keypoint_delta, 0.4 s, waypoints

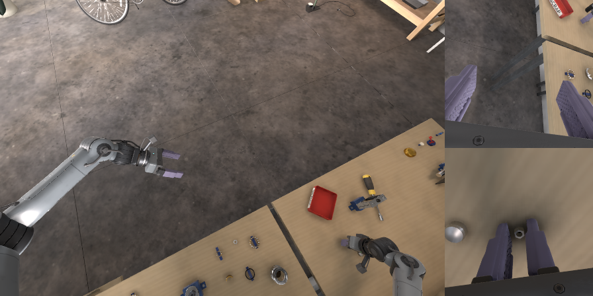R 583 958 -72, 0 100 0, -92 0 38, 20. L -183 711 236, 80 59 0, 28 -38 -88, 94. Base. Camera 972, 0 92 40, 100 0 0

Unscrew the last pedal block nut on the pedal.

R500479501497500495502500505 L500500500
